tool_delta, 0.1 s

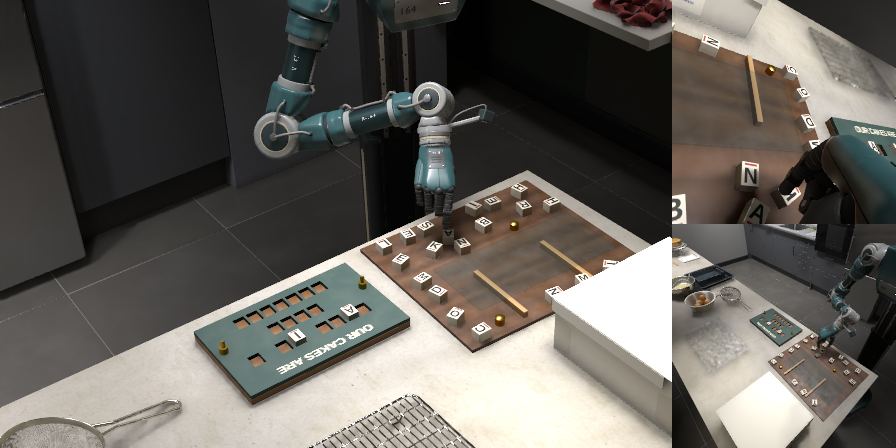R 130 1200 1744, 2 100 -1, -6 -1 -100, 25, tips 15 19 124, 15 75 126, 6 43 74, -10 41 66, -22 39 59. Base. Camera 1268, -4 57 82, 100 7 0

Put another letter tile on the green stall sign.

R502502507t500500500i500500500m500500500r500500500l500500500 B500500500
